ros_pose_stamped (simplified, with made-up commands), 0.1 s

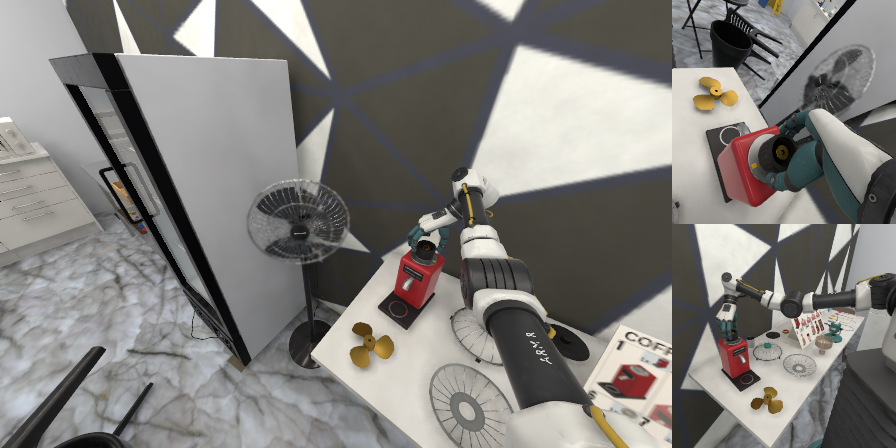R 556 -448 249, 0 0 -100, 35 94 0, 65, tips 15 7 125, 24 87 125, 7 87 125, -10 40 66, -22 39 60. Base. Camera 83 -27 725, 80 -20 -57, -24 -97 0
pose: {position: {x: 0.5558, y: -0.4478, z: 0.2487}, orientation: {x: 0.179, y: 0.984, z: 0.000, w: 0.002}}
gripper: {position: 0.0651}
thumb: {thumb_x: 0.0149, thumb_y: 0.0065, thumb_z: 0.1245}
index: {index_x: 0.0242, index_y: 0.0866, index_z: 0.1255}
middle: {middle_x: 0.0068, middle_y: 0.0866, middle_z: 0.1253}
ring: {ring_x: -0.0101, ring_y: 0.0404, ring_z: 0.0657}
little: {little_x: -0.0218, little_y: 0.0388, little_z: 0.0596}
base: {forward: 0.0000, left: 0.0000, turn_left: 0.000}

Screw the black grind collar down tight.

pose: {position: {x: 0.5561, y: -0.4490, z: 0.2486}, orientation: {x: 0.180, y: 0.984, z: -0.001, w: 0.002}}
gripper: {position: 0.0656}
thumb: {thumb_x: 0.0147, thumb_y: 0.0067, thumb_z: 0.1245}
index: {index_x: 0.0242, index_y: 0.0868, index_z: 0.1255}
middle: {middle_x: 0.0067, middle_y: 0.0875, middle_z: 0.1254}
ring: {ring_x: -0.0101, ring_y: 0.0403, ring_z: 0.0649}
little: {little_x: -0.0215, little_y: 0.0388, little_z: 0.0596}
